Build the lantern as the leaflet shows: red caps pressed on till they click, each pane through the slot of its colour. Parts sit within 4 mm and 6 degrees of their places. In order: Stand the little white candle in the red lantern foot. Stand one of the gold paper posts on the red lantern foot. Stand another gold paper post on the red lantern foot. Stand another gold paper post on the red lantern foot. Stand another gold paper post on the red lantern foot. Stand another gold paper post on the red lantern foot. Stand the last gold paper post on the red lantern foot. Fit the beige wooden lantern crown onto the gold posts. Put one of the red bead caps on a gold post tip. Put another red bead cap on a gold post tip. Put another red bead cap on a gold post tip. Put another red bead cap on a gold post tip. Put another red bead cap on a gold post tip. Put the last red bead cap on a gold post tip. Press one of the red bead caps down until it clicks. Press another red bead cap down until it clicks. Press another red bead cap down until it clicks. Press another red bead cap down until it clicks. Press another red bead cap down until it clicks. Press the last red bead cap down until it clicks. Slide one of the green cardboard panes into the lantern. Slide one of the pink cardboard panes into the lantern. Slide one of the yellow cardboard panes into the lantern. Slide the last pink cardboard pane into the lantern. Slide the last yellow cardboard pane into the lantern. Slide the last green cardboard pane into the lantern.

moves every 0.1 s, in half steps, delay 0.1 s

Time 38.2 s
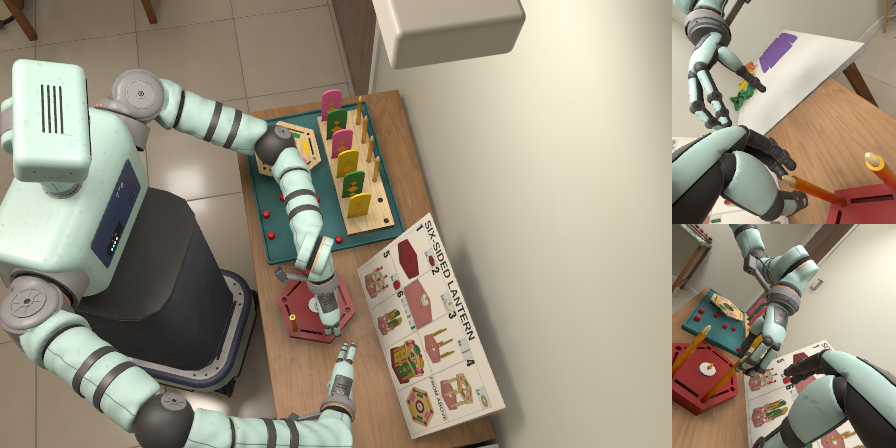C567 R510811303505595532528468590080t513490603i518589604m503590605e440743271 L503822331501600500462501593023t512478605i520443606m505443606e472789422

L512444556500498500500
L519450581
L524460596
L527472601500498500500e494494575
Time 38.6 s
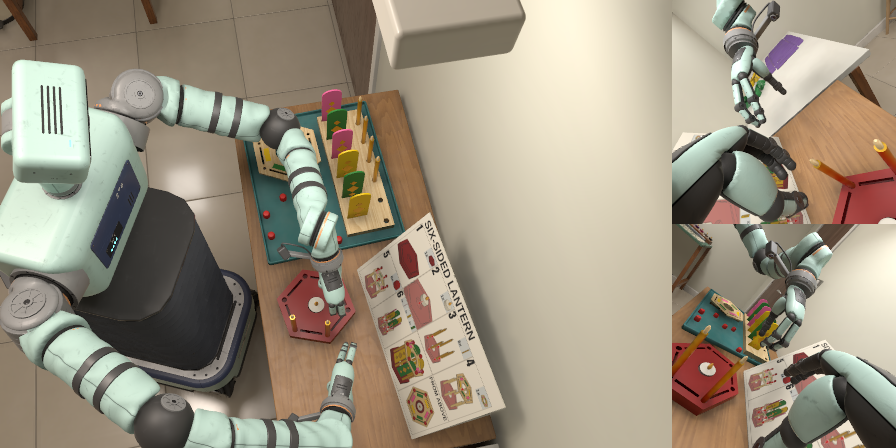C567 R510811303505595532528468590080t513490603i518589604m503590605e440743271 L506811341502600500461501592023t512479605i520443606m505443605e475784431

L528480603e489498576
L528486606501498502500e485494576
L528490606501496502500e481494574
L528492603e477494567
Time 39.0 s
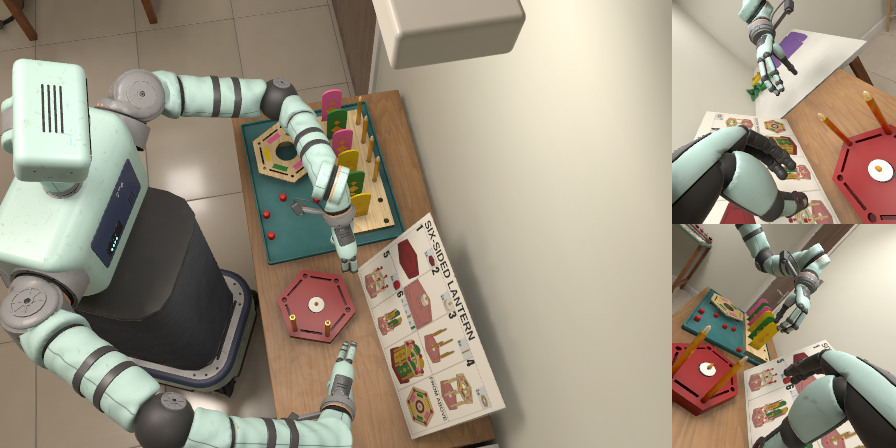C567 R510811303505595532528468590080t513490603i518589604m503590605e440743271 L512806364501600499460501592023t512479605i520443606m505443605e472782449

L528496603501498502500
L529498605501496502500
L529504605
L530506602500498500500
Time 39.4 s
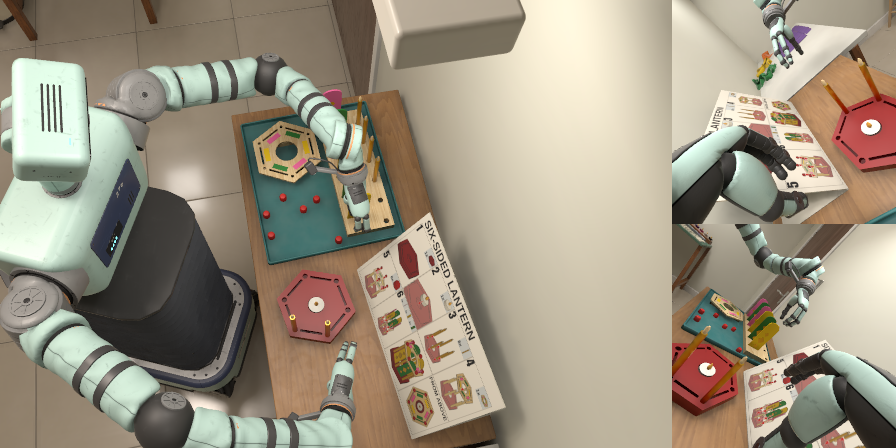C567 R510811303505595532528468590080t513490603i518589604m503590605e440743271 L518805387501600499458501591023t512479605i520443606m505443605e466781464

L529508600500496500500
L529512600
L529516600
L528520599502498499500
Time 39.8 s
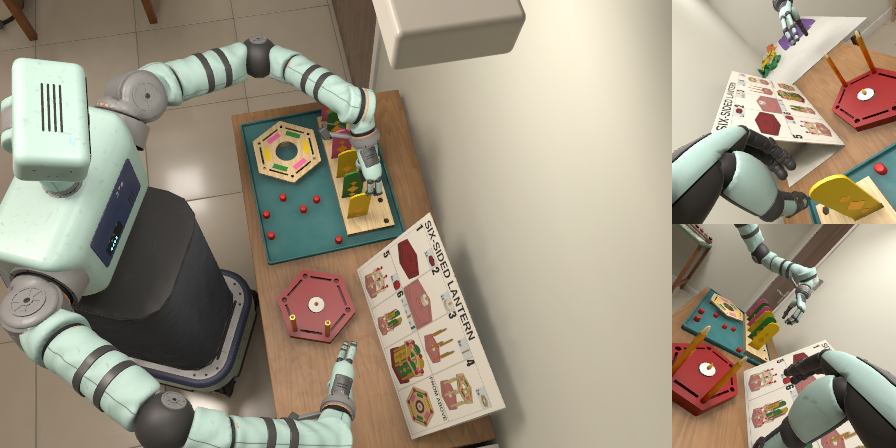C567 R510811303505595532528468590080t513490603i518589604m503590605e440743271 L525808410501600499456501590023t512479605i520443606m505443605e460779475

L527526597
L522526579503498501500
L515522552
L507516526
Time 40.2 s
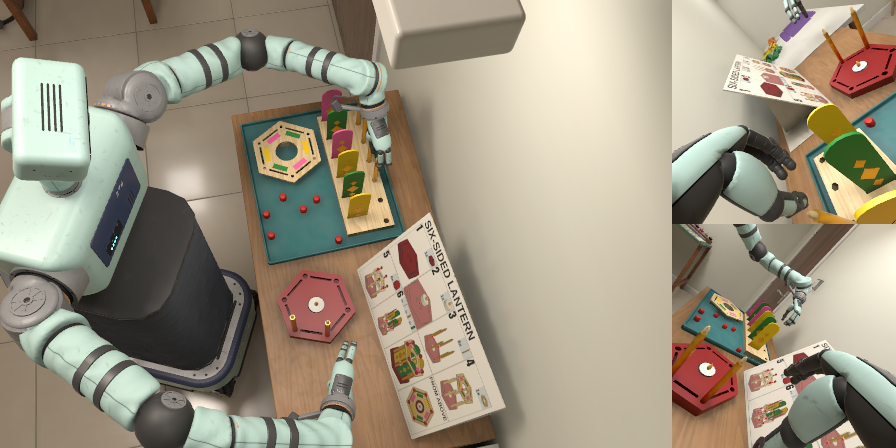C567 R510810303505595532528468590080t513490603i518589604m503590605e440743271 L532814430500600499455501589023t512479605i520443606m505443605e456780479

hold
L497498499
hold
hold
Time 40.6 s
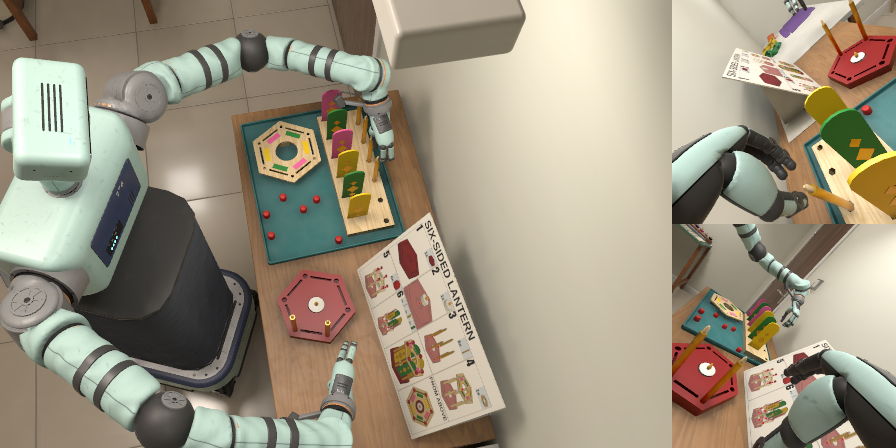C567 R510811303505595532528468590080t513490603i518589604m503590605e440743271 L533816434500600500455500589023t512479605i520443606m505443605e456781479

hold
hold
L497496495
hold
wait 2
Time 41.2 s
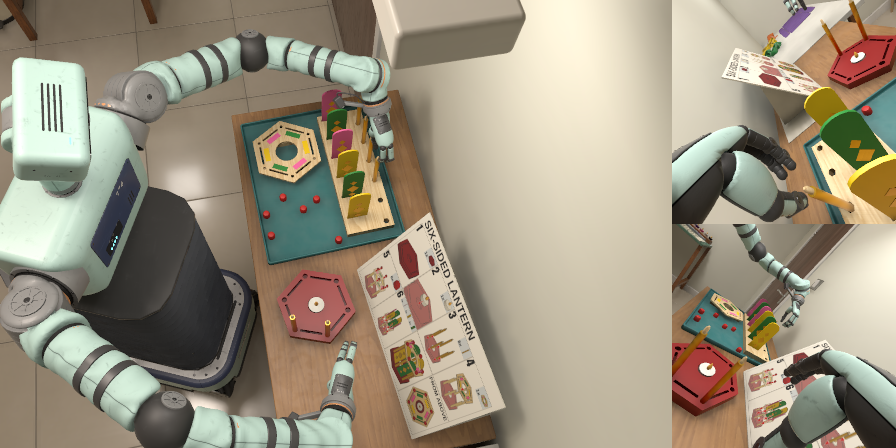C567 R510811303505595532528468590080t513490603i518589604m503590605e440743271 L533816433500600500455500589023t512479605i520443606m505443605e456781479

L497510499
L496524500
L497536502
L498542501t501496500i500504500m500503500
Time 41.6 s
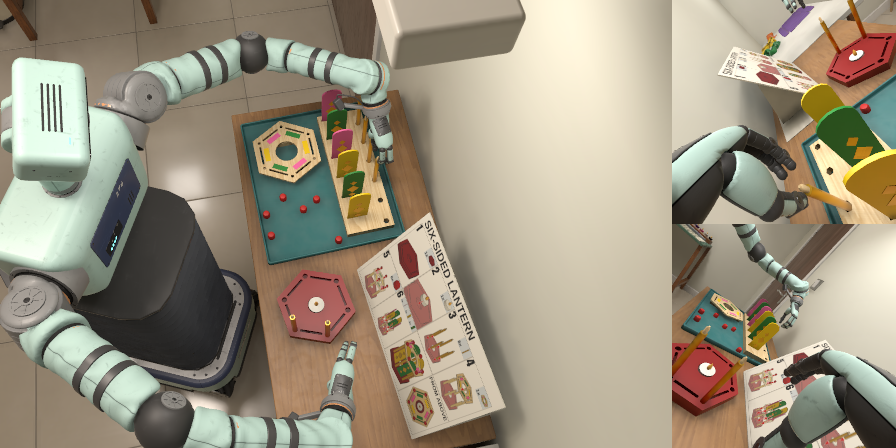C567 R510810303505595532528468590080t513490603i518589604m503590605e440743271 L533819433500600500455500589023t512479605i520443606m505443605e456782478

L497540499t501494500i500506500m500505500
L497528499t500494500i500506500
L497512499t500495500i500507500m500505500
Lt500495500i500506500m500505500
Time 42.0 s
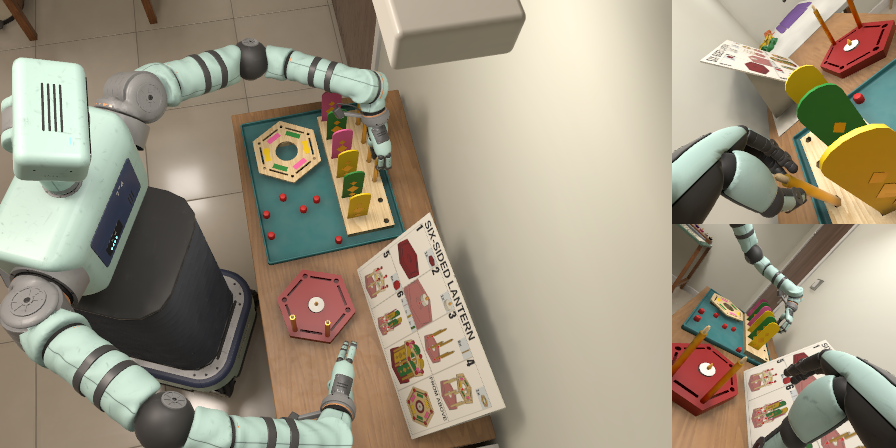C567 R510811303505595532528468590080t513490603i518589604m503590605e440743271 L533828434500600500455500589014t513474605i520448606m505447605e455786477

Lt500495500i500507500m500505500
Lt500494500i500507499m500505500
Lt500497499i500503499m500501500
L497498499
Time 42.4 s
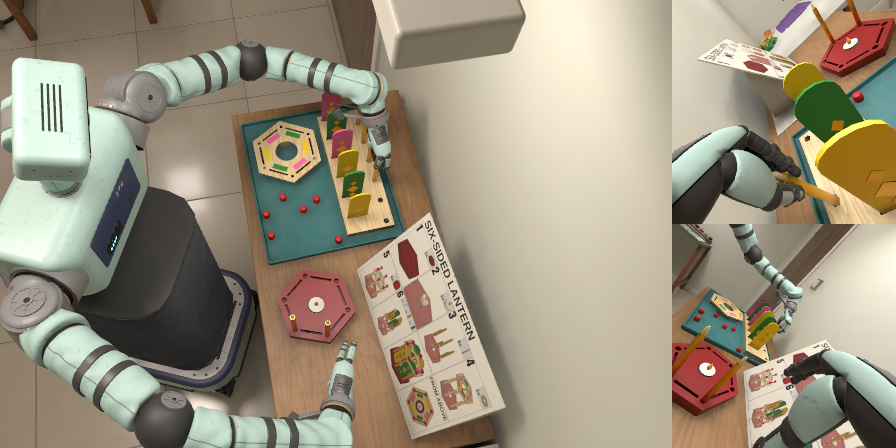C567 R510810303505595532528468590080t513490603i518589604m503590605e440743271 L533829433500600500455500589006t513471605i521454606m505452606e455787477

Li499501499m500500499
Lm500501499
Lt501497499
hold
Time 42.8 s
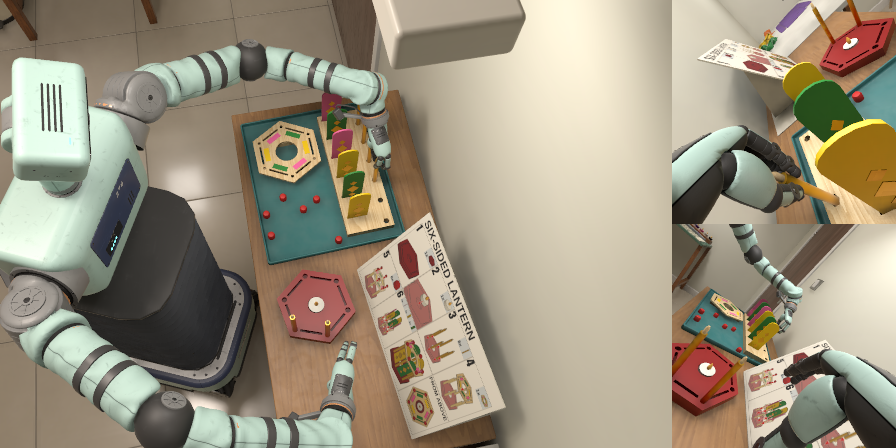C567 R510811303505595532528468590080t513490603i518589604m503590605e440743271 L533829433500600500455500589006t512471605i520454606m505451605e455787477

L497494499
L497480499
L498466497
L501456490
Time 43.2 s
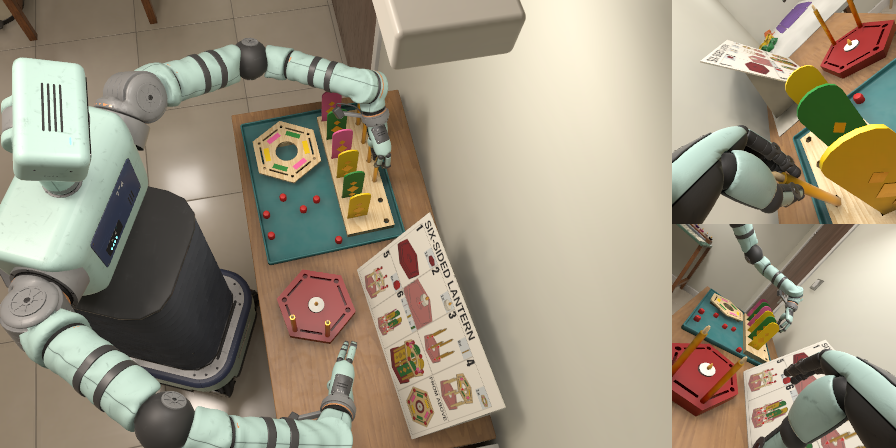C567 R510811303505595532528468590080t513490603i518589604m503590605e440743271 L533826434500600500455500589006t513471605i520453606m505451605e455786477

L505450478
L509452451
L512454426
L508456409499502498500
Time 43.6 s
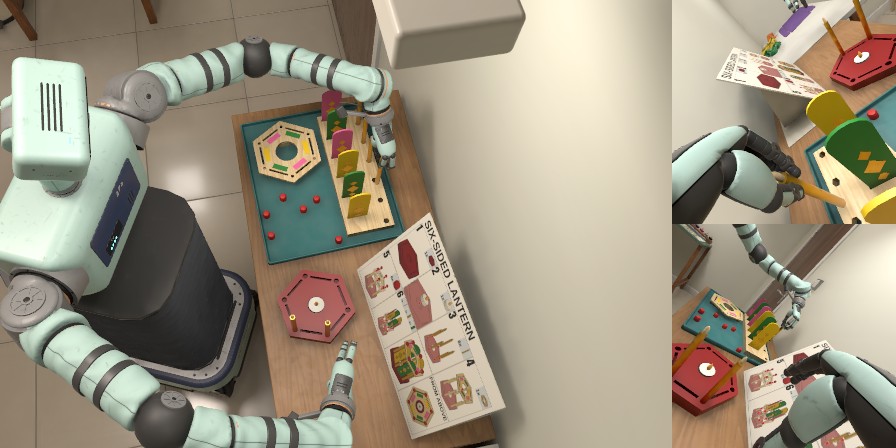C567 R510810303505595532528468590080t513490603i518589604m503590605e440743271 L535817426500600500455500589006t513471605i520453606m505451605e458782476

L502460404
L491466401500502500500
L482470402e528502451
L473474403499502498500
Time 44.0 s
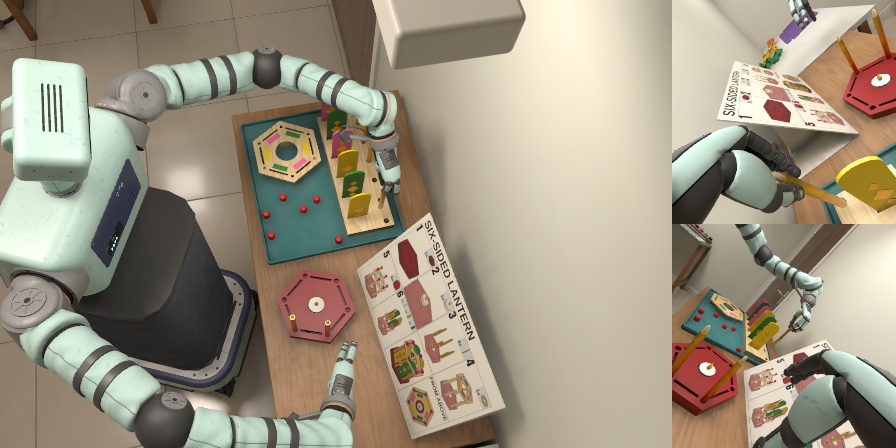C567 R510811303504595532528468590080t513490603i518589604m503590605e440743271 L535809404500600500456500590006t513471605i520453606m505451605e466780466

L463478405497504499500
L453484409
L444492413500502500500
L435496418500504500500
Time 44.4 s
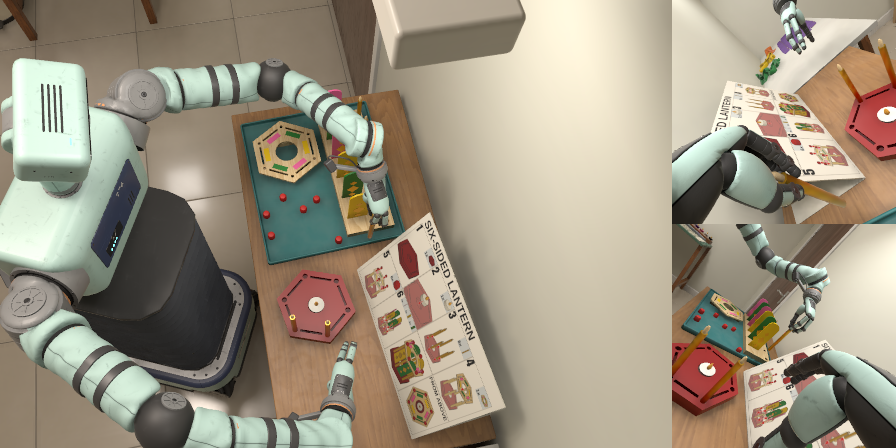C567 R510811303505595532528468590080t513490603i518589604m503590605e440743271 L526806384501600500457500590006t513471605i520453606m505451605e470780458

L430500424
L422506431
L420510438500504500500
L414516444
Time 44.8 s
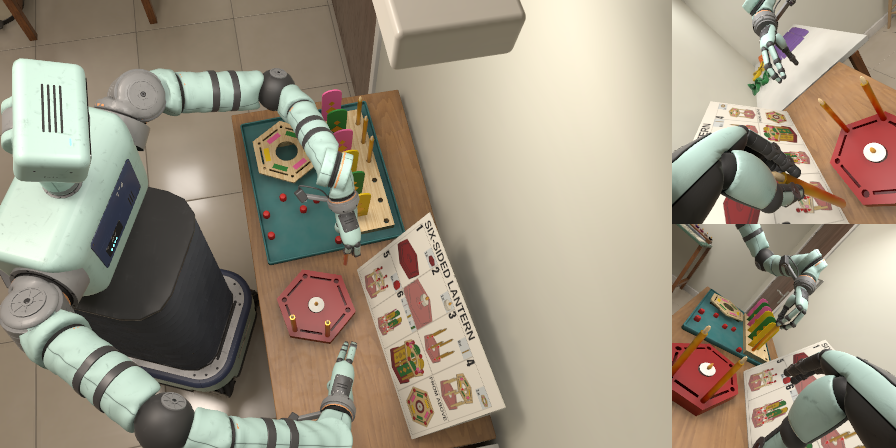C567 R510811303505595532528468590080t513490603i518589604m503590605e440743271 L511807367501600500459500591006t513471605i520453606m505451605e471782453

L411520450
L410524456498502501500e493532478
L411528462498504501500e490536478
L411536469e487538480
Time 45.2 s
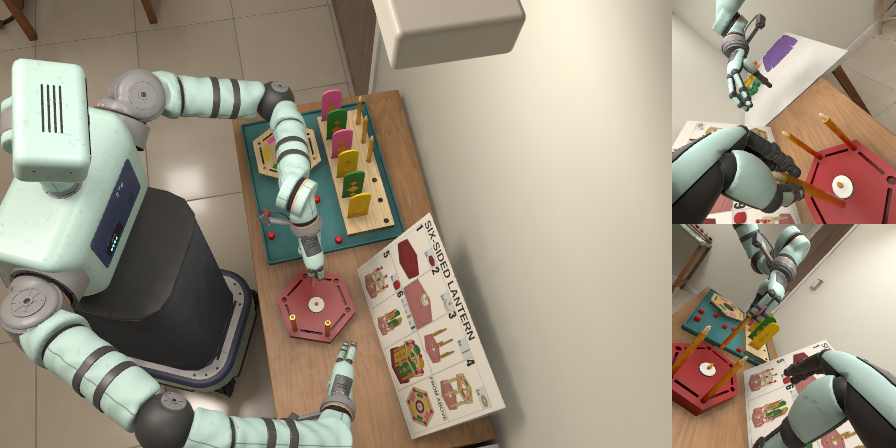C567 R510811303505595532528468590080t513490603i518589604m503590605e440743271 L492813356501600500461500592006t513471605i520453606m505451605e471787448

L417540475500502500500e485540481
L441536486
L468530494
L486516497
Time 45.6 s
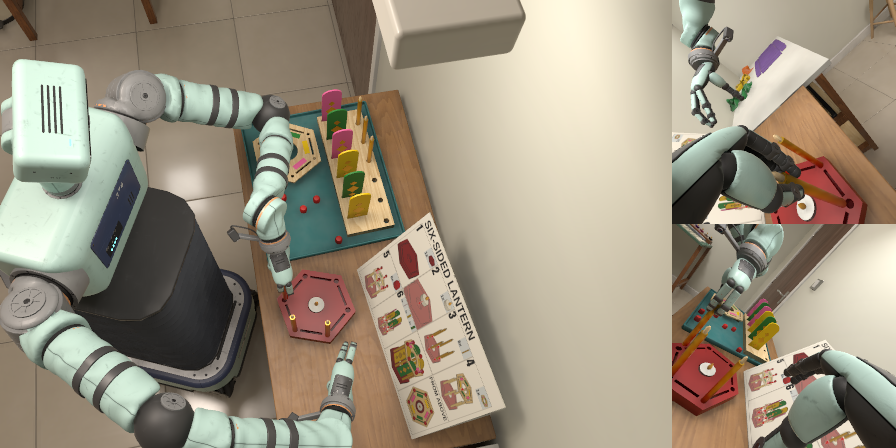C567 R510811303505595532528468590080t513490603i518589604m503590605e440743271 L477821351501600500462501592006t513471605i520453606m505451605e468795445

L496504500
hold
hold
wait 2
L498498504
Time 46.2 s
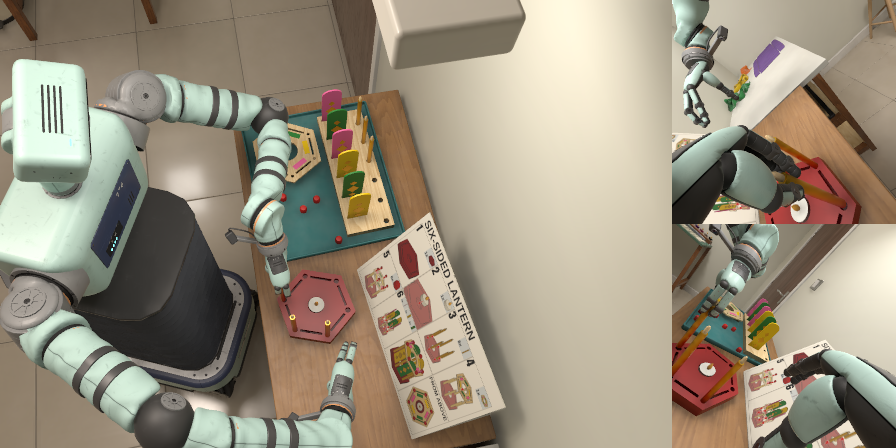C567 R510811303505595532528468590080t513490603i518589604m503590605e440743271 L476823351501600500462500593006t513471605i520453606m505451605e467796445

L499498506
hold
hold
hold
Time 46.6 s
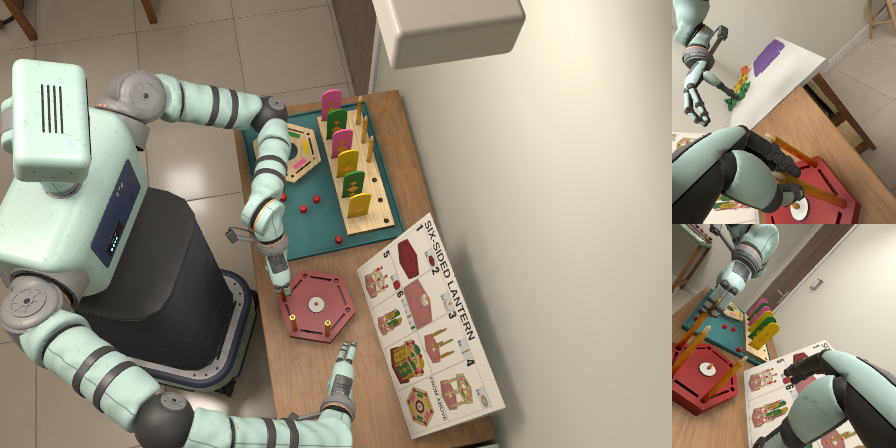C567 R510811303505595532528468590080t513490603i518589604m503590605e440743271 L476823352501600500462500593006t513471605i520453606m505451605e467796445

L499498498
L501500497
L500502500
L498504501
L498508501
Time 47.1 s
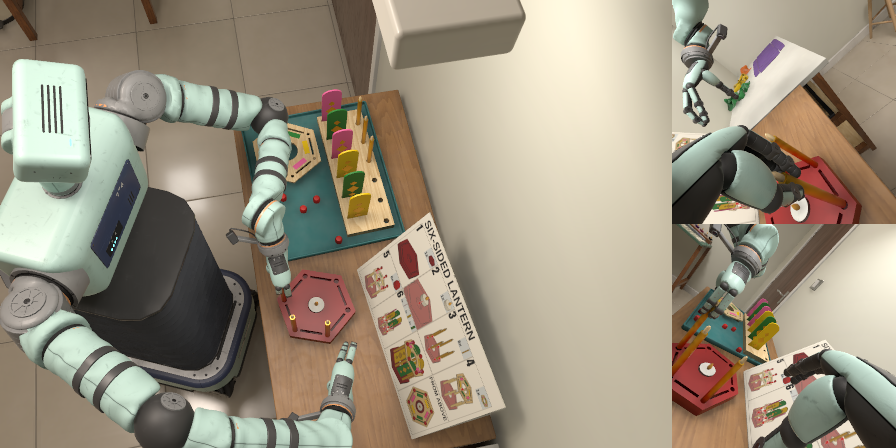C567 R510811303505595532528468590080t513490603i518589604m503590605e440743271 L476824351501600500462500593006t513471605i520453606m505451605e466797445

L498510501
L497512502
L495512503
hold
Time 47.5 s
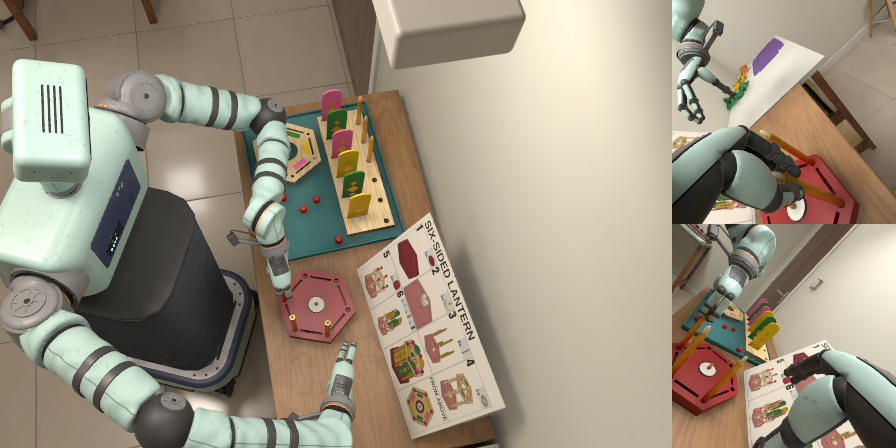C567 R510811303505595532528468590080t513490603i518589604m503590605e440743271 L476826351501600500462500593006t513471605i520453606m505451605e465798445

hold
L498498501
hold
hold
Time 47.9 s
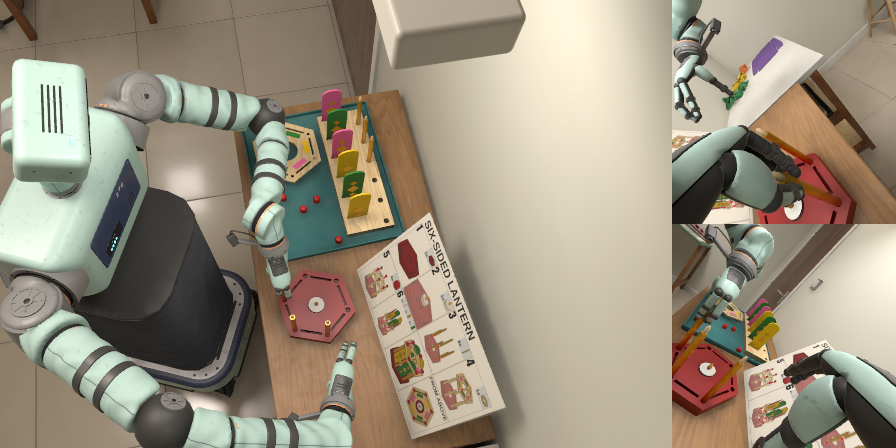C567 R510811303505595532528468590080t513490603i518589604m503590605e440743271 L476827351501600500462500593007t513472605i521453606m505451605e465799445

Lt500498500i500501500
Lt500499500
Lt500501500i500499500m500499500
Lt500501500m500498500
Lt500502500i500497500m500497500
Lt500503500i500497500m500497500
Lt500506500i500493500m500494500
Lt500504500i500493500m500496500
Li500495500
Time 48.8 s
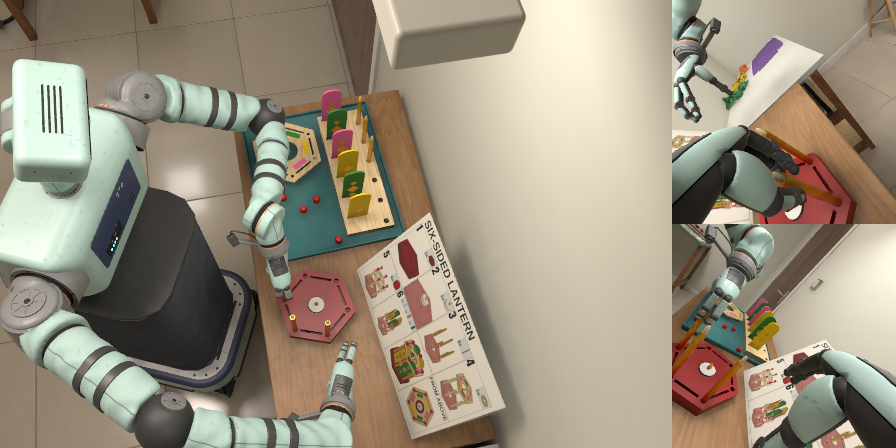C567 R510811303505595532528468590080t513490603i518589604m503590605e440743271 L476828351501600500462500593016t512476605i521448606m505446605e465799445

hold
L498494501m500499500
L498478501t500502500i499498500m500498500
L498460501
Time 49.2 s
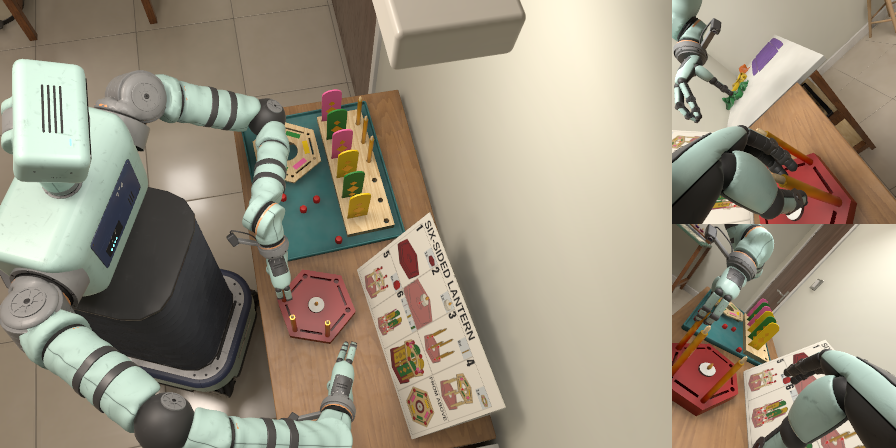C567 R510811303505595532528468590080t513490603i518589604m503590605e440743271 L476827351501600500462500593020t512477605i521444606m505444605e465799445

L500446507
L504438517
L513438542500498500500
L525442569
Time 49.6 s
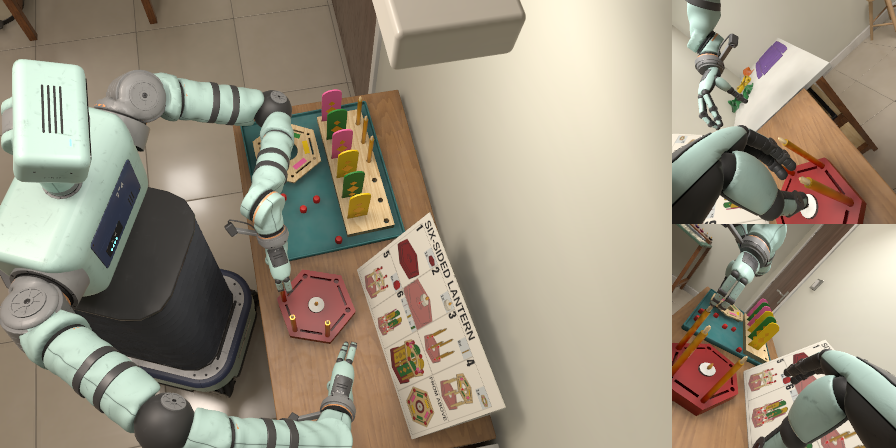C567 R510811303505595532528468590080t513490603i518589604m503590605e440743271 L477815354501600500462501592023t512478605i520443606m505443605e469792446

L535450587500496500500e488464577
L543462596501496502500e476470582
L545472600501496502500e468470583
L547478598500494500500e463472579
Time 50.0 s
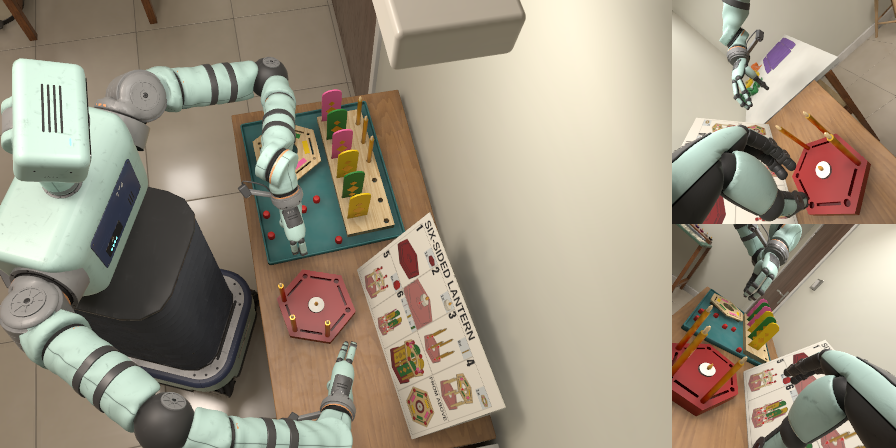C567 R510811303505595532528468590080t513490603i518589604m503590605e440743271 L486806373501600500459501591023t512479605i520443606m505443605e467783462

L548484597500494500500e458476572
L549488599500494500500e457480563
L551494598502494499500e458482553
L551500598502494499500e460486545
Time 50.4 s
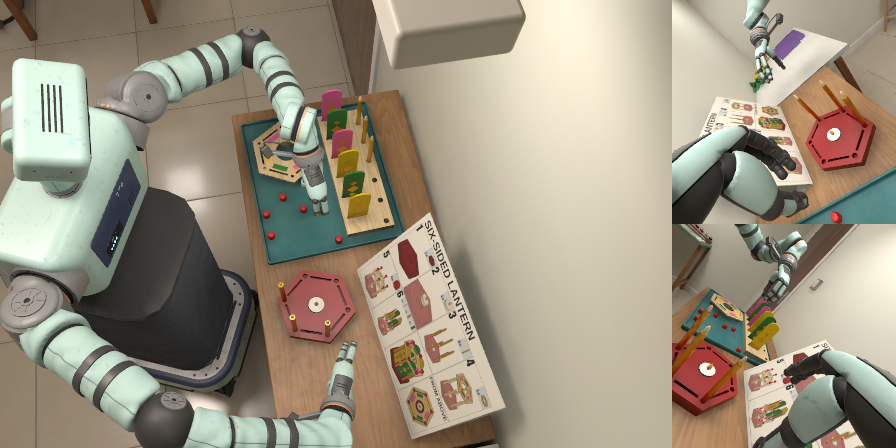C567 R510811303505595532528468590080t513490603i518589604m503590605e440743271 L497803395501600499455501590023t512479605i520443606m505443605e457778479

L552502595500494500500e467490533
L553506594501494502500
L555510593503494501500
L554514591502494499500
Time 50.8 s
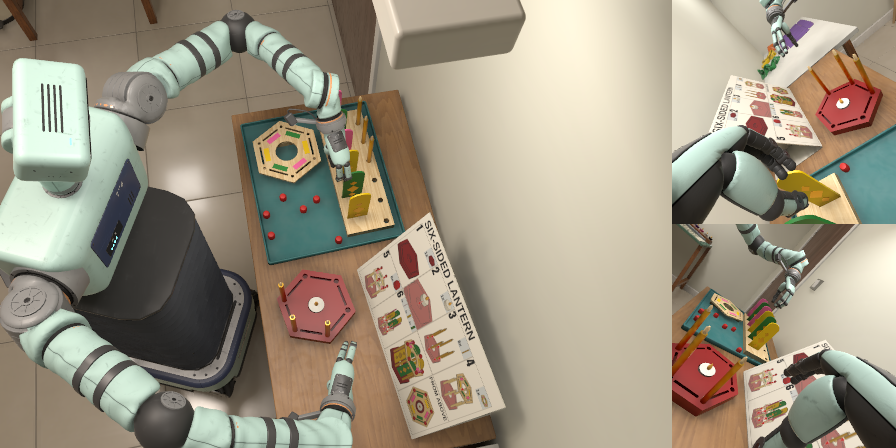C567 R510810303505595532528468590080t513490603i518589604m503590605e440743271 L509804416500600499452501588023t512479605i520443606m505443605e449775488

L556520590502494499500
L555524589502494499500
L555528586
L554534580502496499500
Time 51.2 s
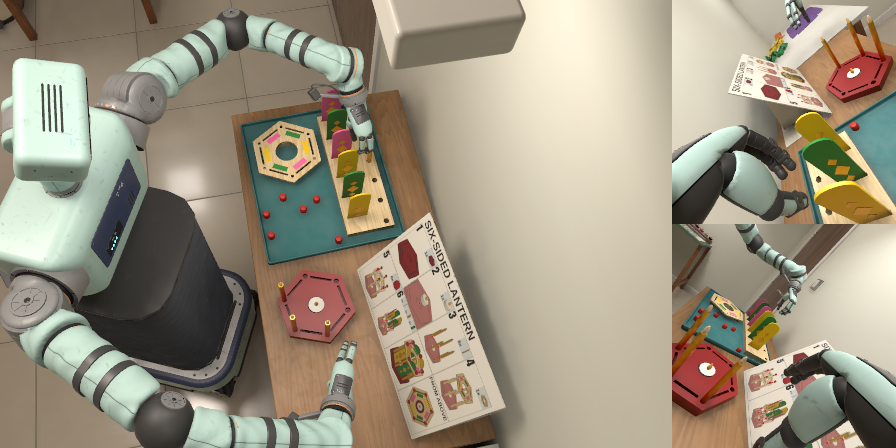C567 R510810303505595532528468590080t513490603i518589604m503590605e440743271 L521809437500600499448501586023t512479605i520443606m505443605e446776490

L538532556
L522526531
L509512513
L499502503
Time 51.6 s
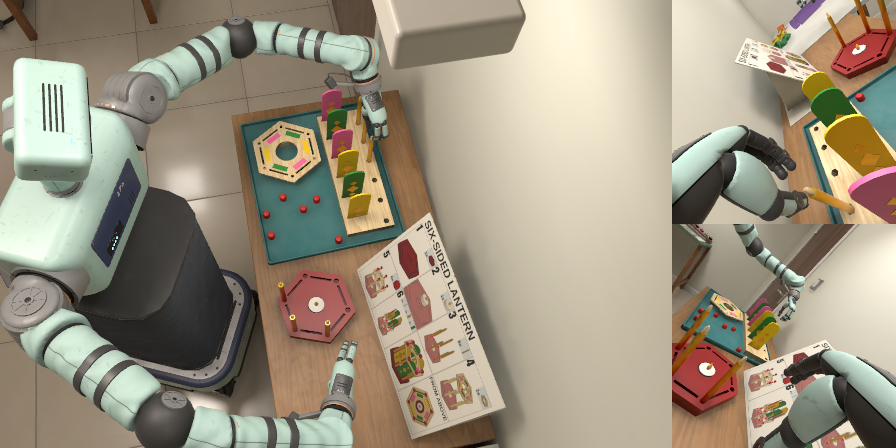C567 R510811303505595532528468590080t513490603i518589604m503590605e440743271 L529816448500600499447501585023t512479605i520443606m505443605e448779487

hold
hold
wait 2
L498496497
L497496495
